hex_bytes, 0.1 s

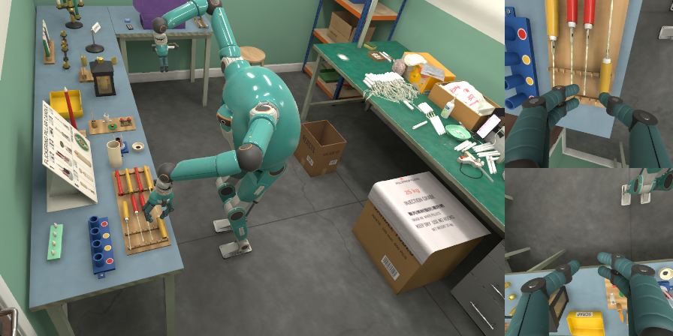R -328 975 1759, 4 99 14, 27 12 -95, 26, tips 0 -22 145, 12 21 146, -12 21 146. L -213 1155 917, -19 98 -7, 90 20 40, 28, tips 0 23 145, 12 -22 147, -12 -22 147. Base. Camera 1260, 10 67 73, 99 -14 0

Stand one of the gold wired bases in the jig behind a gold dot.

800800800800800800CB68008008008008008008008008007F882C823800800800C73800800800800800800800800800800800800
